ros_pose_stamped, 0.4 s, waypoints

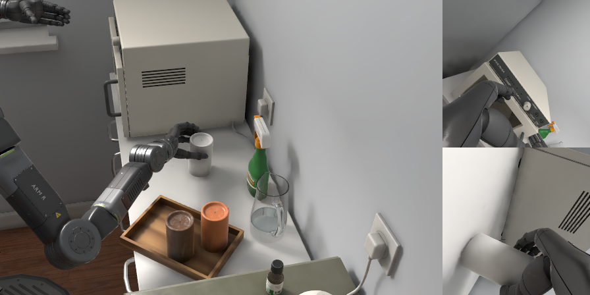R 516 -449 89, 74 -56 -38, 60 80 0, 62, tips 16 7 124, 21 83 125, 4 83 125, -13 83 122, -28 80 109. L 515 79 351, -11 -99 -8, -98 10 15, 96, tips 15 12 123, 21 -106 124, 4 -106 125, -13 -107 122, -28 -104 102. Camera -470 -1100 1027, 68 39 -62, 52 -85 3
right_pose: {position: {x: 0.5160, y: -0.4489, z: 0.0890}, orientation: {x: 0.263, y: 0.787, z: -0.178, w: 0.529}}
right_gripper: {position: 0.0616}
right_thumb: {thumb_x: 0.0156, thumb_y: 0.0067, thumb_z: 0.1245}
right_index: {index_x: 0.0210, index_y: 0.0831, index_z: 0.1254}
right_middle: {middle_x: 0.0040, middle_y: 0.0834, middle_z: 0.1253}
right_ring: {ring_x: -0.0125, ring_y: 0.0828, ring_z: 0.1218}
right_little: {little_x: -0.0276, little_y: 0.0805, little_z: 0.1092}
left_pose: {position: {x: 0.5152, y: 0.0794, z: 0.3513}, orientation: {x: 0.529, y: -0.510, z: 0.415, w: 0.537}}
left_gripper: {position: 0.0960}
left_thumb: {thumb_x: 0.0150, thumb_y: 0.0120, thumb_z: 0.1231}
left_index: {index_x: 0.0211, index_y: -0.1056, index_z: 0.1242}
left_middle: {middle_x: 0.0040, middle_y: -0.1062, middle_z: 0.1253}
left_ring: {ring_x: -0.0126, ring_y: -0.1069, ring_z: 0.1215}
left_little: {little_x: -0.0281, little_y: -0.1044, little_z: 0.1022}

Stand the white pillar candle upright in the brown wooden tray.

right_pose: {position: {x: 0.4969, y: -0.4521, z: 0.1299}, orientation: {x: 0.260, y: 0.789, z: -0.174, w: 0.529}}
right_gripper: {position: 0.0461}
right_thumb: {thumb_x: 0.0143, thumb_y: 0.0262, thumb_z: 0.1226}
right_index: {index_x: 0.0210, index_y: 0.0731, index_z: 0.1244}
right_middle: {middle_x: 0.0040, middle_y: 0.0784, middle_z: 0.1243}
right_ring: {ring_x: -0.0124, ring_y: 0.0796, ring_z: 0.1218}
right_little: {little_x: -0.0275, little_y: 0.0803, little_z: 0.1093}
left_pose: {position: {x: 0.5153, y: 0.0793, z: 0.3512}, orientation: {x: 0.529, y: -0.510, z: 0.415, w: 0.537}}
